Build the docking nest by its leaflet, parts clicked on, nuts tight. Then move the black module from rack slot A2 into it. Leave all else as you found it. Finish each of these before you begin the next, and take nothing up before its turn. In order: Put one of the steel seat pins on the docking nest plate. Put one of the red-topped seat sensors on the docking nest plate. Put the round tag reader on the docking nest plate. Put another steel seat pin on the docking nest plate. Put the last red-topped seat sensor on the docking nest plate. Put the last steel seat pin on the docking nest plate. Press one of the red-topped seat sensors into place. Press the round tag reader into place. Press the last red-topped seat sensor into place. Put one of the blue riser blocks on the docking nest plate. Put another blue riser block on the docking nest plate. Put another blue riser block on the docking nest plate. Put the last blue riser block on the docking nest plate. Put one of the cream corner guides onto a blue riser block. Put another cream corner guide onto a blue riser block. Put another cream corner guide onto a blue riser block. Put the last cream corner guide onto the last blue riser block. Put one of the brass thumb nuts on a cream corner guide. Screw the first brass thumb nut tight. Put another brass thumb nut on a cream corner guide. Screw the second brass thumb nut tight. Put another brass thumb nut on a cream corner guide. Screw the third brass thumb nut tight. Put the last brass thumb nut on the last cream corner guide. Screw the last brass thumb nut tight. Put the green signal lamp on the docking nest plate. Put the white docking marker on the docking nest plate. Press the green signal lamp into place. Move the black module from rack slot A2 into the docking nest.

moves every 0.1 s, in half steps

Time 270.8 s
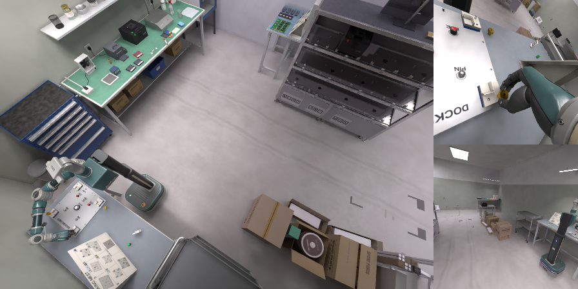C566 R201918227500600497597501526019t515528624i524560626m507563625r490543556l478542551e164862297

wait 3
Rt501510497i499496498m499496498
Rt500503499i500499499m500498499
Rt500499500i500501500m500501500
Rt500499500i500501500
Rt500498500i500502500m500502500
Rt500498500i500503500m500503500
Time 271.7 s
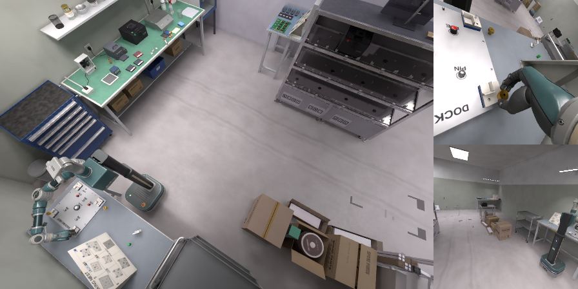C566 R201919227500600497597501526023t515525624i524562625m506565625r490543556l478542551e164862297

R501500501t500495500i500507500m500506500r500499501l500499501
Rt500491500i500513500m500511500r500499502l500500503
R501500501i500512500m500509500r500498506l501498505
Rt500496500r500499504l501499503
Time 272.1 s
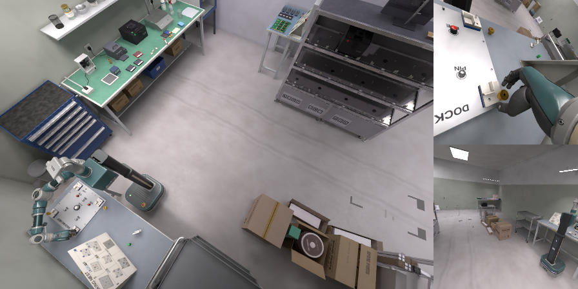C566 R201919227500600497597501526042t515518625i524574625m507575625r490541559l478541554e164863297

Rr501498504l501498505
Rr500498503
Rr500499503
Rr500500502l500500502
hold
